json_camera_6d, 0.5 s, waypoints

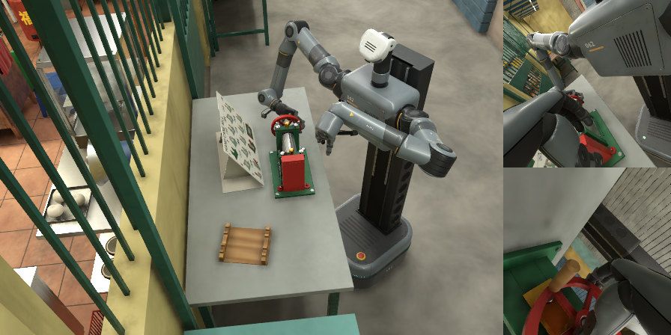R 185 -186 2082, 7 72 -69, 97 10 20, 78, tips 15 0 125, 28 94 127, 6 94 125, -14 43 56. L 285 -80 1674, 8 68 72, 2 73 -69, 42, tips 17 -17 123, 26 -76 125, 6 -77 124, -13 -40 67. Base. Camera 1547, -9 -68 -73
{"right": {"position": [0.185, -0.186, 2.082], "rotation": [-0.213, 0.685, 0.697, 0.975, 0.097, 0.202], "gripper": 0.078, "thumb": [0.015, 0.000, 0.125], "index": [0.028, 0.094, 0.127], "middle": [0.006, 0.094, 0.125], "ring": [-0.014, 0.043, 0.056]}, "left": {"position": [0.285, -0.080, 1.674], "rotation": [0.996, -0.072, -0.049, 0.019, 0.726, -0.687], "gripper": 0.042, "thumb": [0.017, -0.017, 0.123], "index": [0.026, -0.076, 0.125], "middle": [0.006, -0.077, 0.124], "ring": [-0.013, -0.040, 0.067]}, "base": [0.000, 0.000, 0.000]}

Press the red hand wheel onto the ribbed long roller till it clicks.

{"right": {"position": [0.186, -0.186, 2.079], "rotation": [-0.218, 0.687, 0.693, 0.973, 0.096, 0.212], "gripper": 0.063, "thumb": [0.020, 0.056, 0.116], "index": [0.026, 0.070, 0.128], "middle": [0.006, 0.064, 0.119], "ring": [-0.013, 0.042, 0.056]}, "left": {"position": [0.285, -0.076, 1.672], "rotation": [0.996, -0.072, -0.048, 0.019, 0.730, -0.684], "gripper": 0.042, "thumb": [0.017, -0.017, 0.124], "index": [0.026, -0.076, 0.125], "middle": [0.006, -0.077, 0.124], "ring": [-0.013, -0.040, 0.067]}, "base": [0.000, 0.000, 0.004]}
